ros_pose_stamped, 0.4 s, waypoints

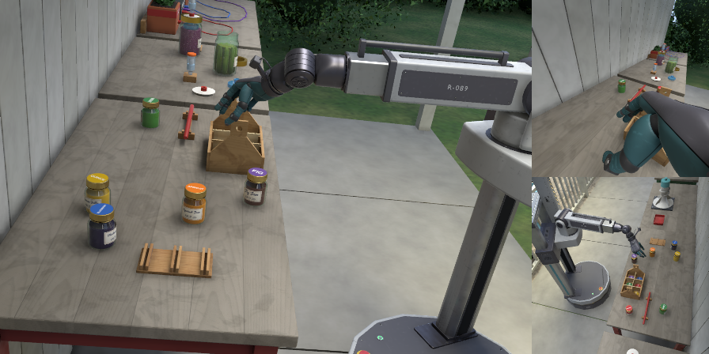R 657 -357 1010, 57 -8 -82, -13 -99 1, 62, tips 15 9 122, 23 86 123, 6 86 123, -8 32 78, -18 32 70. Base. Camera 1191 860 1523, -43 -78 -45, -90 42 12
pose: {position: {x: 0.6569, y: -0.3570, z: 1.0098}, orientation: {x: 0.952, y: -0.058, z: 0.301, w: 0.025}}
gripper: {position: 0.0616}
thumb: {thumb_x: 0.0149, thumb_y: 0.0093, thumb_z: 0.1220}
index: {index_x: 0.0234, index_y: 0.0858, index_z: 0.1233}
middle: {middle_x: 0.0060, middle_y: 0.0860, middle_z: 0.1231}
ring: {ring_x: -0.0083, ring_y: 0.0316, ring_z: 0.0781}
little: {little_x: -0.0185, little_y: 0.0325, little_z: 0.0701}
base: {forward: 0.0000, left: 0.0000, turn_left: 0.000}

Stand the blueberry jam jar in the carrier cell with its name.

pose: {position: {x: 0.7772, y: -0.2673, z: 0.9868}, orientation: {x: 0.935, y: 0.027, z: 0.352, w: -0.013}}
gripper: {position: 0.0608}
thumb: {thumb_x: 0.0149, thumb_y: 0.0095, thumb_z: 0.1224}
index: {index_x: 0.0234, index_y: 0.0858, index_z: 0.1236}
middle: {middle_x: 0.0060, middle_y: 0.0862, middle_z: 0.1231}
ring: {ring_x: -0.0083, ring_y: 0.0316, ring_z: 0.0779}
little: {little_x: -0.0184, little_y: 0.0325, little_z: 0.0704}
